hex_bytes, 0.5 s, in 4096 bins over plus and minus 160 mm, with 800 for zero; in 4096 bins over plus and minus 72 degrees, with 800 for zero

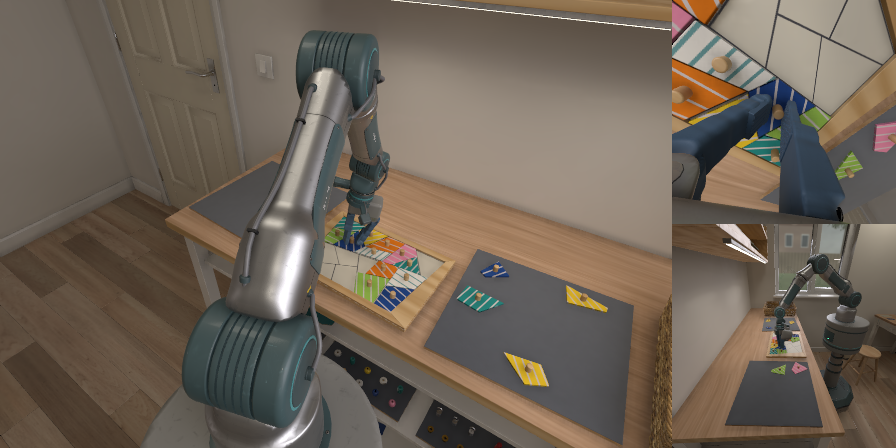R 32 712 836, -18 98 4, -97 -18 14, 17. Base. Camera 1580, 0 62 78, 100 1 0

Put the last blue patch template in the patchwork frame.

8217165EA800800800C1A800800800
